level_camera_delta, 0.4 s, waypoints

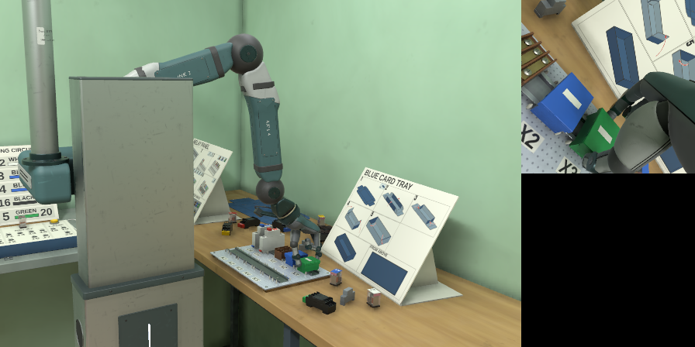R 142 511 1406, 11 98 -16, 86 -1 52, 31, tips 14 14 124, 14 76 125, 6 45 63. Base. Camera 556, 0 19 98, 100 -2 0

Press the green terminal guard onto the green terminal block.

R499494500500500500485t502523496i503478495m500500500 B500500500
